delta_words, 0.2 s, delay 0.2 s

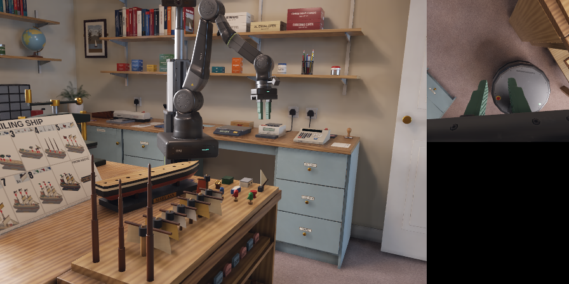R 225 161 1530, 5 100 -8, -86 0 -52, 30. Base. Camera 403, 0 18 98, 100 -3 0

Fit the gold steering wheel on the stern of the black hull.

R left 56 down 14 near 83 tipnear 3 ccw 8 tipright 2 B500500500
